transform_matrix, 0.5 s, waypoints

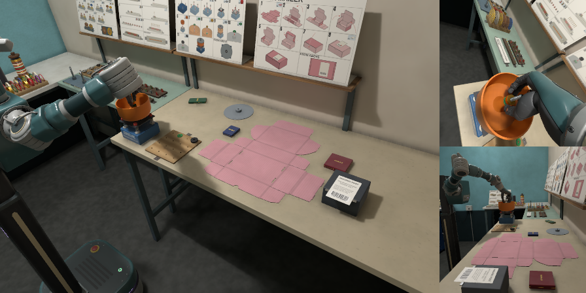R 515 -44 189, 1 -1 -100, 73 68 0, 28, tips 15 25 125, 23 68 126, 7 69 125, -10 41 64, -21 39 59. Base. Camera -202 -1170 834, 60 53 -60, 61 -79 -9
matrix: -0.680 0.733 0.008 0.515 0.733 0.680 -0.005 -0.044 -0.009 0.002 -1.000 0.189; gripper: 0.028; thumb: 0.015 0.025 0.125; index: 0.023 0.068 0.126; middle: 0.007 0.069 0.125; ring: -0.010 0.041 0.064; little: -0.021 0.039 0.059
base: 0.000 0.000 0.000

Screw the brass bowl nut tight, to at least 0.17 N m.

matrix: -1.000 -0.012 0.007 0.516 -0.012 1.000 -0.001 -0.045 -0.007 -0.001 -1.000 0.189; thumb: 0.016 0.024 0.125; index: 0.023 0.067 0.125; ring: -0.010 0.040 0.066
